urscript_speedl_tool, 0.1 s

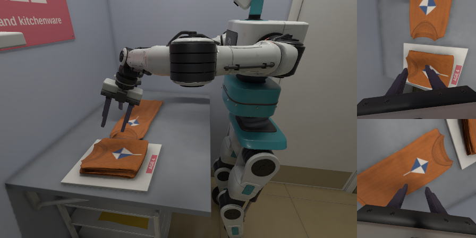R -270 419 888, -15 99 -3, -71 -13 -69, 60. L -239 361 590, -36 93 -5, 93 36 11, 60. Base. Camera 503, 1 49 87, 100 -1 0

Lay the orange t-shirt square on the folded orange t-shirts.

speedl(in_tool([-0.038, -0.037, 0.002, 0.13, -0.06, -0.86]), a=5) # right
rq_move(135) # right
speedl(in_tool([0.000, 0.000, 0.000, 0.00, 0.00, 0.00]), a=5) # left
rq_move(136) # left
set_base([0.000, 0.000, 0.00])
